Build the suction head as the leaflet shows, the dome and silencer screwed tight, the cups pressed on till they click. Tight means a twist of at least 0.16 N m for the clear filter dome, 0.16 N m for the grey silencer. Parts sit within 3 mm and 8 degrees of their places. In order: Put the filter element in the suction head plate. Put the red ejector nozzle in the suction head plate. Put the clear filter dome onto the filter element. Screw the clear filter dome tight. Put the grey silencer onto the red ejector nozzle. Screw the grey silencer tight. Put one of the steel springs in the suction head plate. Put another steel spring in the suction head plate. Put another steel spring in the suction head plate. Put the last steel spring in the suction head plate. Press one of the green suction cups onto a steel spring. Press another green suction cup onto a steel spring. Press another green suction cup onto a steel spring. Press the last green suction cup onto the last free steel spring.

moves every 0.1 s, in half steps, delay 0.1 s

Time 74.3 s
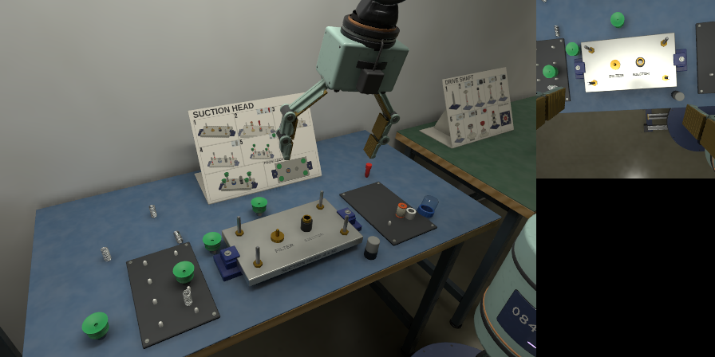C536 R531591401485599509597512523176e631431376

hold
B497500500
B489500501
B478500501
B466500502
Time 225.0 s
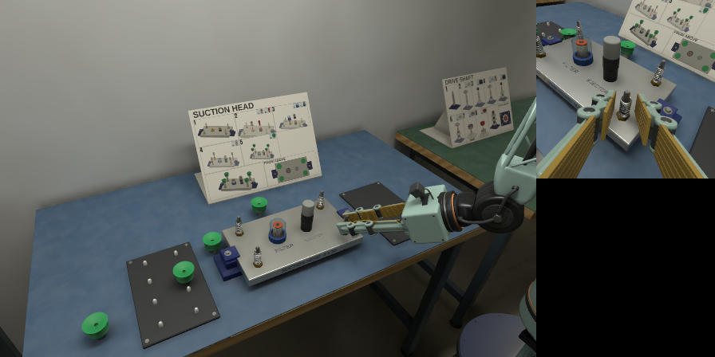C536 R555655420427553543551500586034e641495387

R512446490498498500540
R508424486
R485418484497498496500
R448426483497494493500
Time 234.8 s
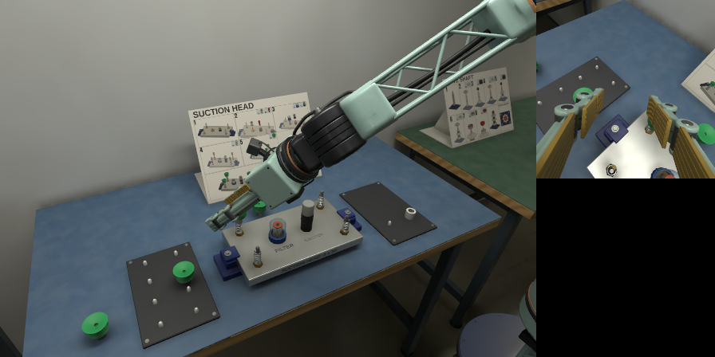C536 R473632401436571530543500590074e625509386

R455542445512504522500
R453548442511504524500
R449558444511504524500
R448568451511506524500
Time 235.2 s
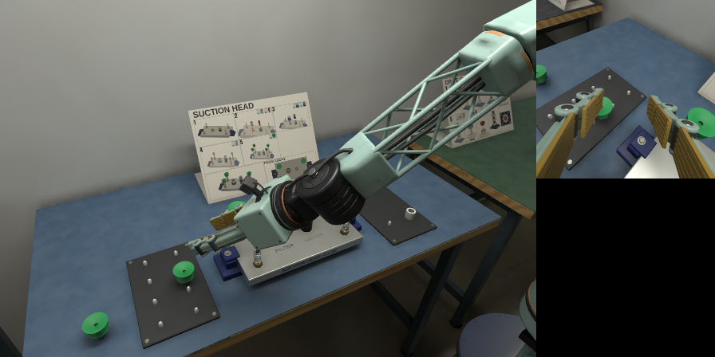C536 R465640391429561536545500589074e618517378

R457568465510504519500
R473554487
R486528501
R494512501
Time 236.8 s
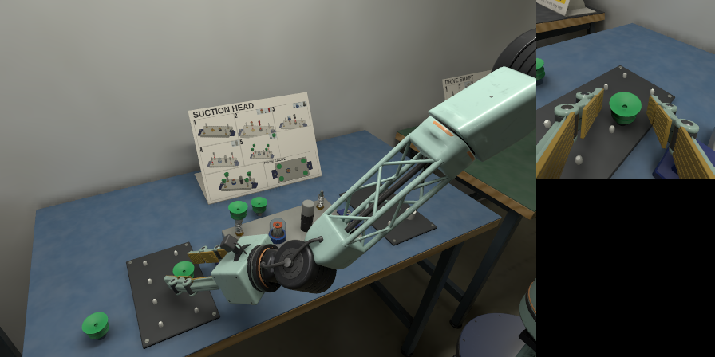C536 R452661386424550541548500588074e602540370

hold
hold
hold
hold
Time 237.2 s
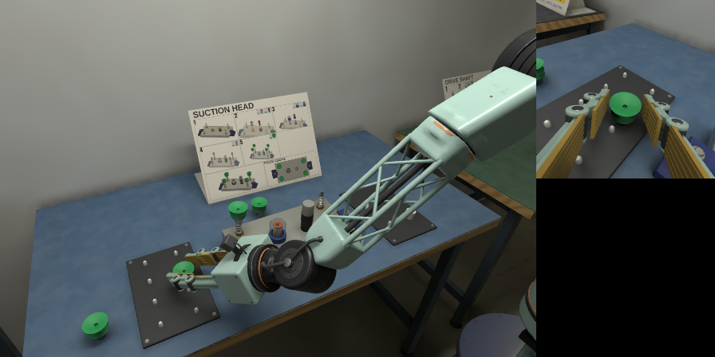C536 R452661386424550541548500588049e602540370

hold
hold
hold
R500480500
R506460501
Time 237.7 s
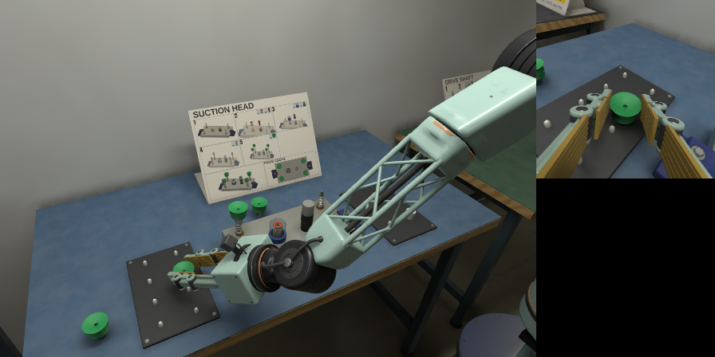C536 R452661386424550541548500588047e602540370

R529440503
R550434507
R571434511
R582442513500500498500
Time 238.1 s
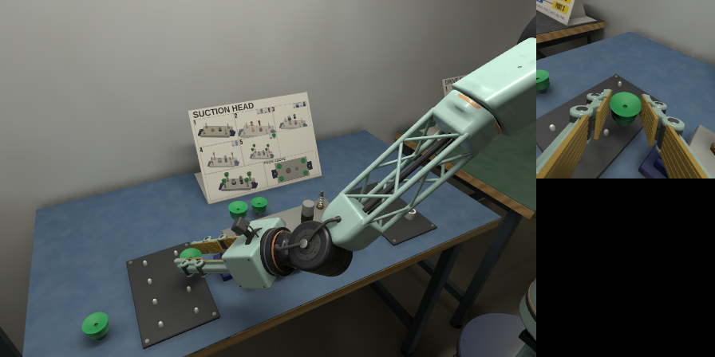C536 R459649387423549541547501588047e608531371

R588446514
R588448514
R588450514
R590454514501504496500
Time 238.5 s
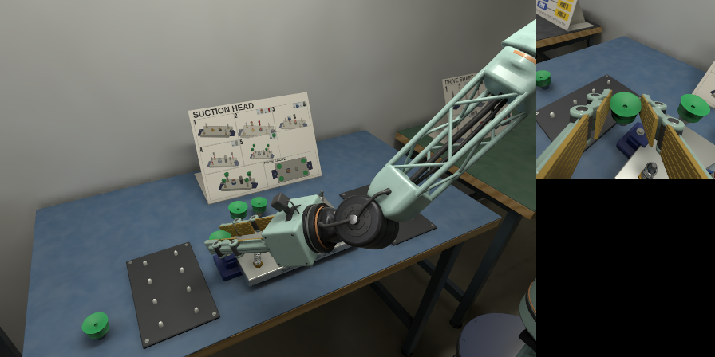C536 R477637389422549539546501589047e622514374

R588466512
R579482512
R552508509
R521526504
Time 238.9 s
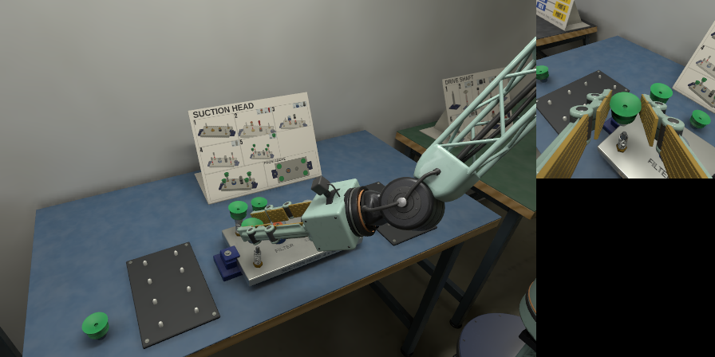C536 R496631392423550540546501589047e636501376

R502526502
hold
hold
R500500500
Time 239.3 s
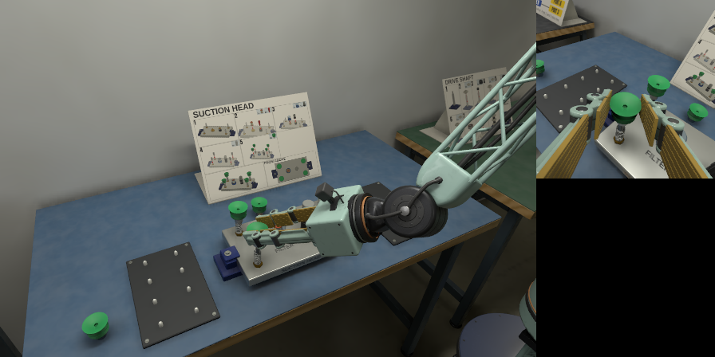C536 R496635392424550541547500588047e634502375

hold
R500504500
R500510498500500498500
R500512498
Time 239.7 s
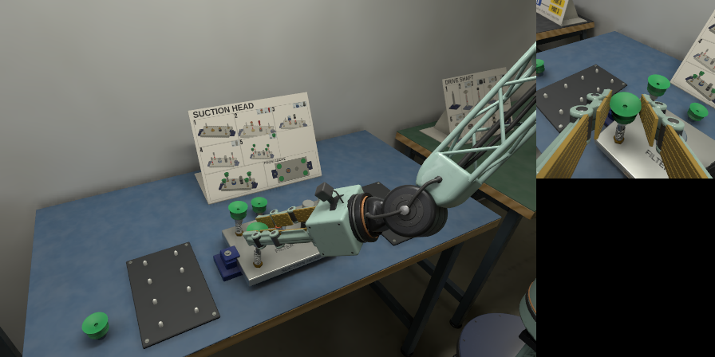C536 R496635392424550541547500588047e634502375

R500512500
R500514500
R500516500
R500514500
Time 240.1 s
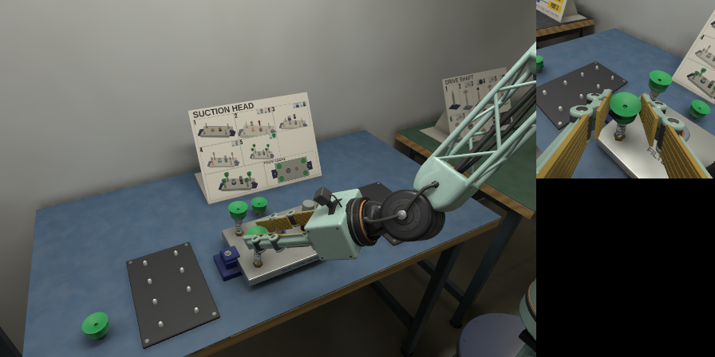C536 R496638392424551541547499588047e633503375

R500512500
R500512500
R500514500
R500516500
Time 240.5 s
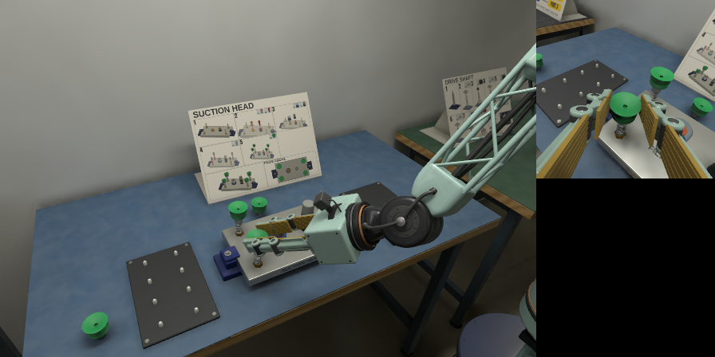C536 R496640392424550541547500588047e631505375

R500520500
R500524500
R500528500
R500526500
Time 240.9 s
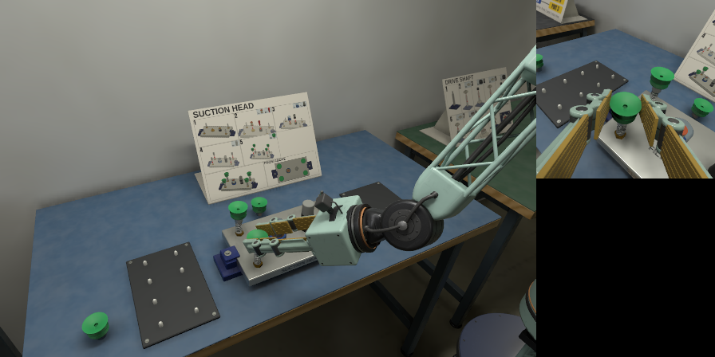C536 R496641392423549541547500588047e631505374

hold
R500516500
R500510500
R500508500
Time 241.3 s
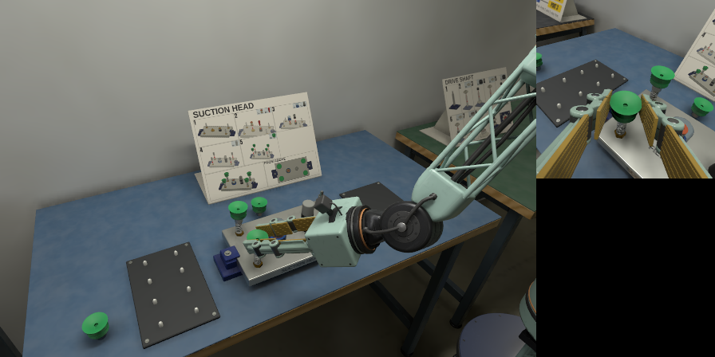C536 R496641392424550541547499588047e630506374

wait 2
R500504500500500498519
R502498500
R507482497
R515462491500500498526
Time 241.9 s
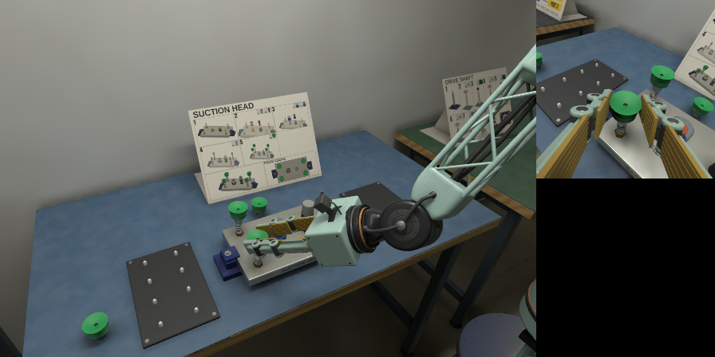C536 R496641392424550541547500588048e631506374

R512442477
R496438466
R461460452500498500500
R427490446500496500500
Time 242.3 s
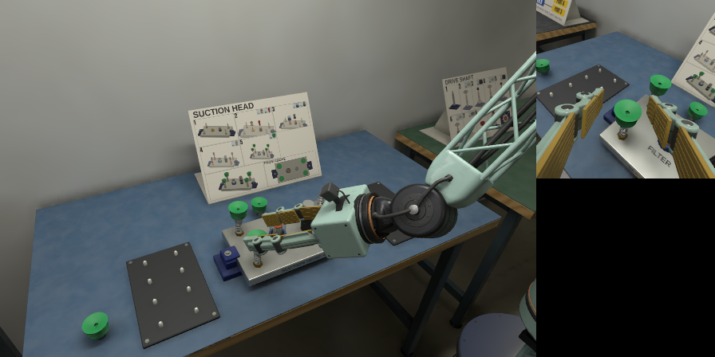C536 R497631388424551541547499588073e638500374

R407516448500492500500
R404520453500492502500
R404524455499490504500
R404530453499488504500
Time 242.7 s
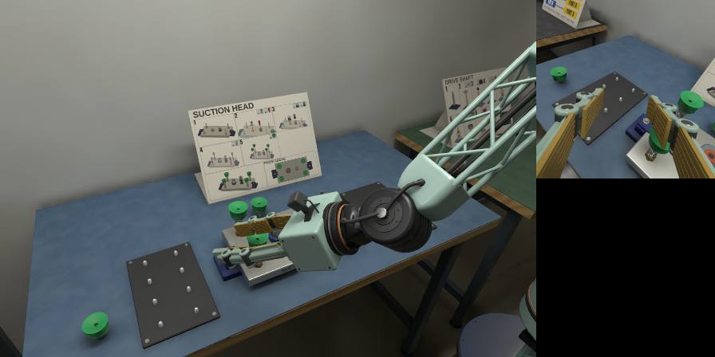C536 R480631377424552539544499590073e629508369

R406528456501488504500
R404528457499488504500
R404530457499488504500
R404528457499488506500
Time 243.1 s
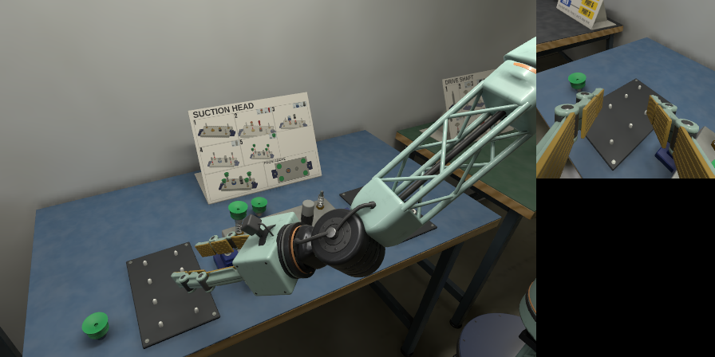C536 R460637368422552534539499592073e617522365

R404530455499488506500
R404530457499488506500
R403530459499488506500
R403534461499490506500
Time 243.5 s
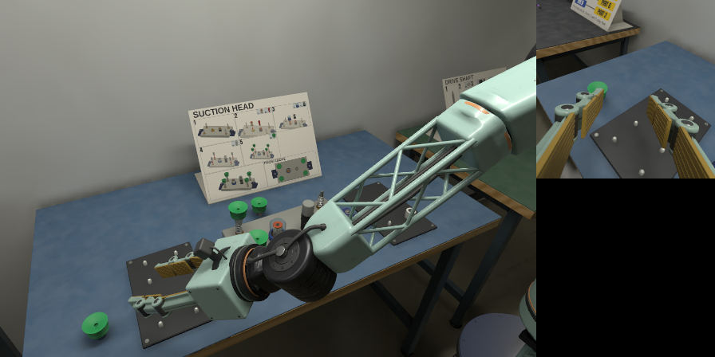C536 R441644358420552529534499594073e606538362

R409540468499492504500
R418544477501492506500
R437538491
R459532499
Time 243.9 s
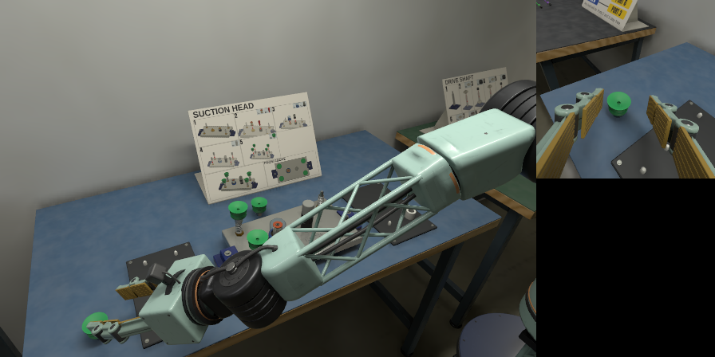C536 R423652351419552526530499595073e595559359

R478516504
hold
R498502502
hold
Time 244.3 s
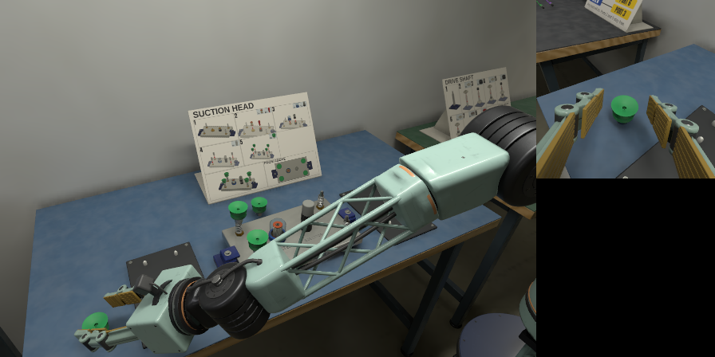C536 R417656351417550525529499596073e591566359

R498502500
R493510503
R487520506
R481528508
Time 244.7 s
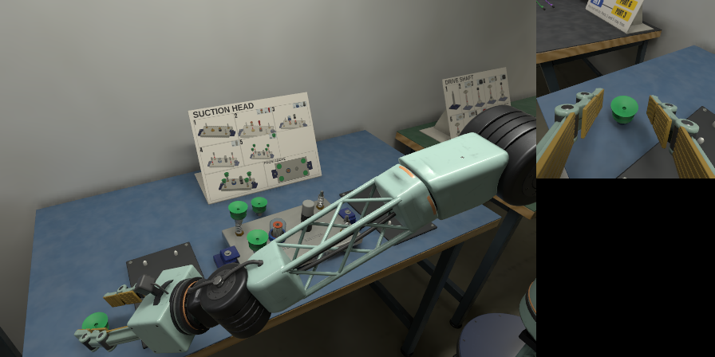C536 R417657352417550525528500596073e591567360

R481528506
R482526503
R486518503
hold
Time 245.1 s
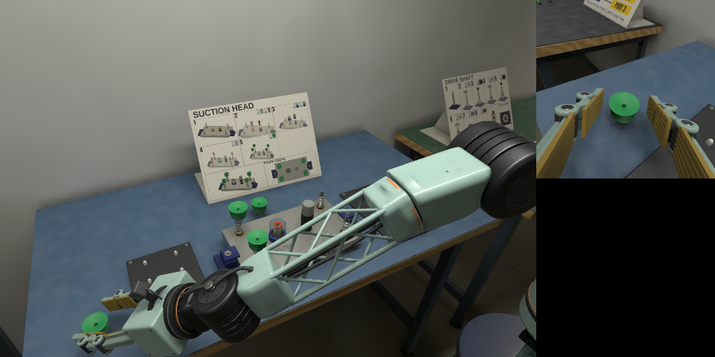C536 R413663353417550525529500596073e588574360

R498504500
hold
R500500500498500500460
hold
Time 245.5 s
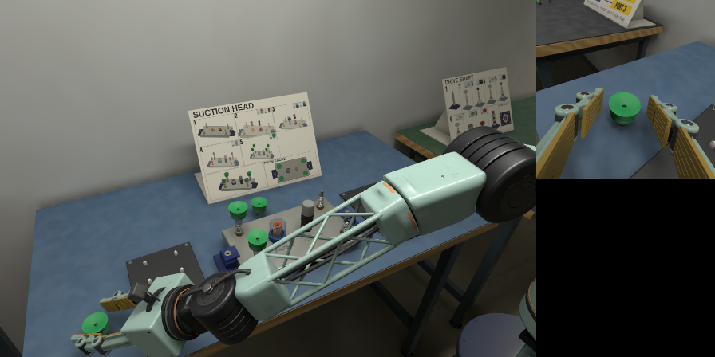C536 R412664353417550525528500596073e588575361

hold
hold
hold
hold
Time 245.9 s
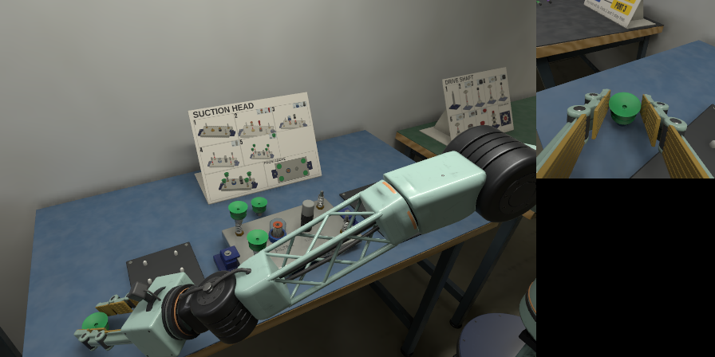C536 R412663353417550524528501596048e588575361

hold
hold
R500480500
R507456503
R530438519
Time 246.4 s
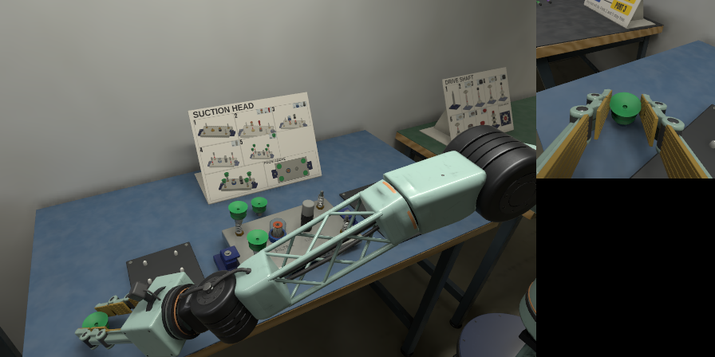C536 R412662353417549524528501596047e588574361

R552436537
R571444554500502498500
R583456564501506496500
R588466567501508496500
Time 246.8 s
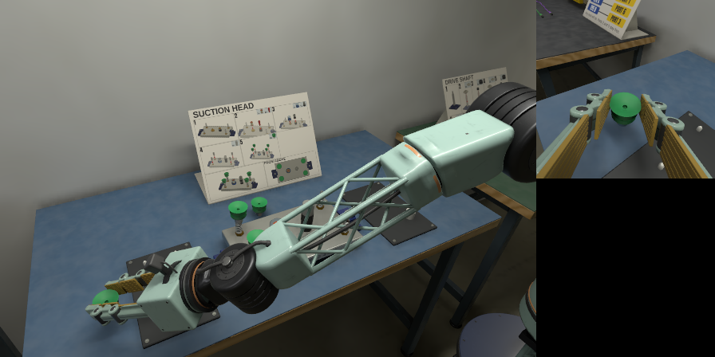C536 R421650359416548524528501596047e595555365

R588470569501510494500
R588472569501512494500
R588470569501514494500
R588470569501514496500
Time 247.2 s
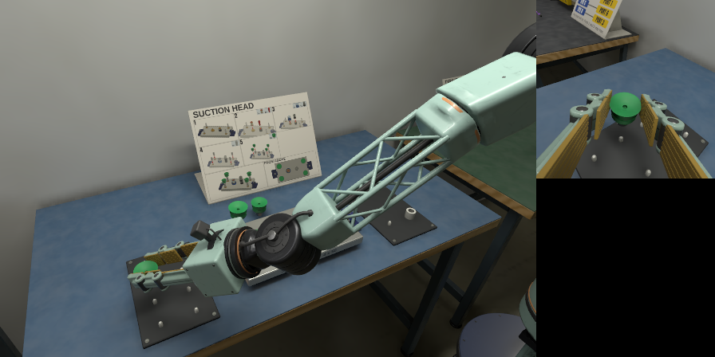C536 R442642374417548528532501595047e608531372

R588472569501512496500
R588472569501512496500
R586472567501512496500
R586470567501514496500
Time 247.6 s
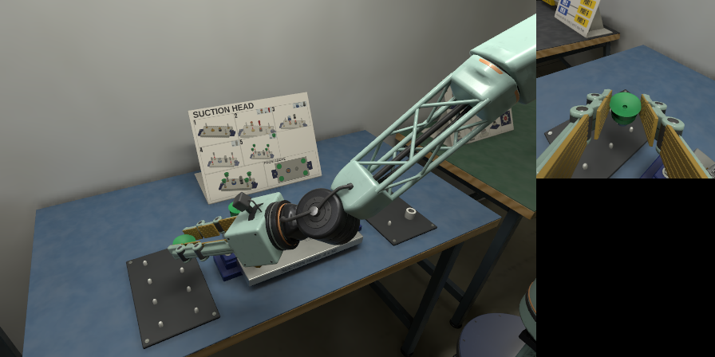C536 R458636386418548532537501593047e616520377

R588470569501514496500
R588470569501512496500
R586470567501512496500
R585472565499512496500
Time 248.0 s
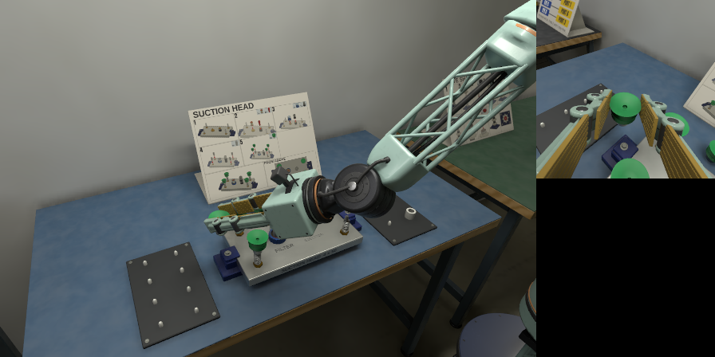C536 R479629401421549537543501590047e631504384

R588472567500514498500
R588470569502514498500
R586470567502512498500
R586472567501512496500
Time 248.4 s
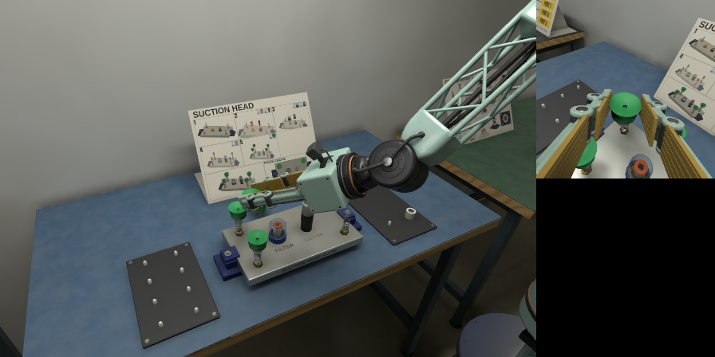C536 R495623413423549542548501588047e640496388

R586474567501512496500
R588476567502512498500
R588480569502514498500
R588488571502512498500
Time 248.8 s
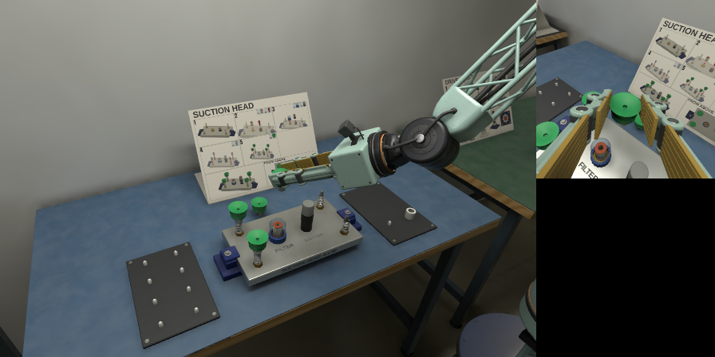C536 R515617428426549547554501584047e656485395

R590498569502512498500
R588518567502510498500
R578540561502508498500
R560564548502508498500
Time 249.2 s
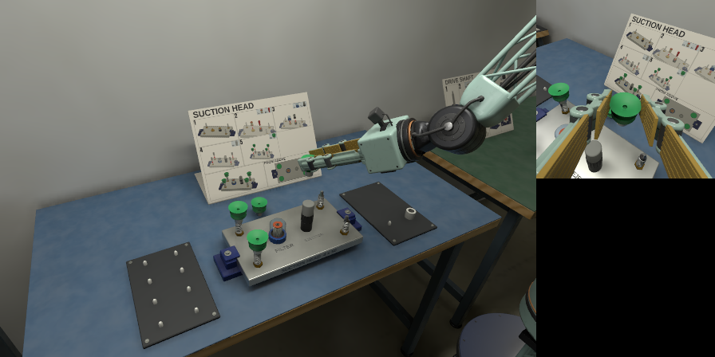C536 R532617440429549550558501582047e663481399

R538578532
R517574517
R508554509
R502528502
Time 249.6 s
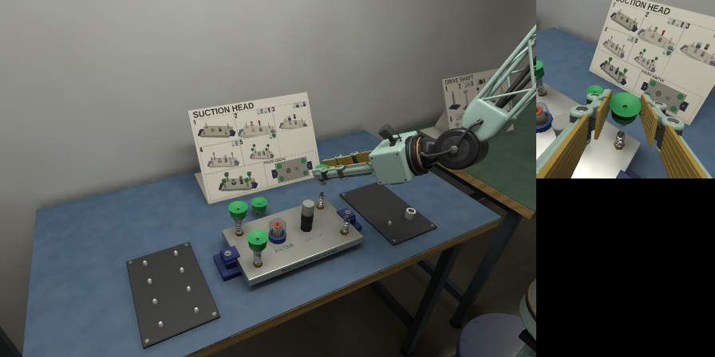C536 R541631447430549552560500580047e655485402

hold
hold
hold
R502504498498500500500
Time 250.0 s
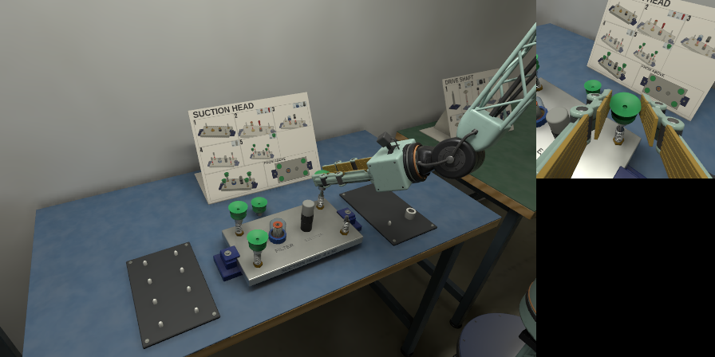C536 R541635447431550553561500579047e652487402

R503508495
R502510498
R500512500
R500514500
